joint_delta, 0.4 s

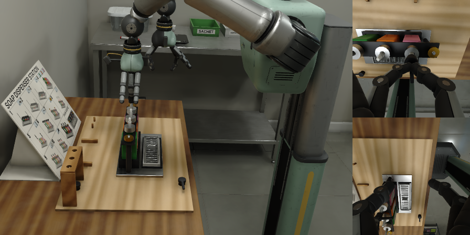R joints 131 50 -121 134 -74 19 -16, 400 -239 262, 0 0 -100, -100 -9 0, 59, tips 0 -39 145, 23 102 129, 0 37 147, -23 103 129. L joints 119 -5 -120 88 -58 30 -90, 509 -67 223, 0 0 -100, -5 -100 0, 0, tips 0 8 145, 23 -101 131, 0 -5 147, -23 -101 130. Torso joints 833. Base. Camera 453 1257 764, -7 -90 -43, -100 5 6

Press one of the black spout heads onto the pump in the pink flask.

R498498499494500501496501t500500500i500499501m500500500r500500500 L482497489495507486498500t500473484i500509506m500539471r500510508 B500500500
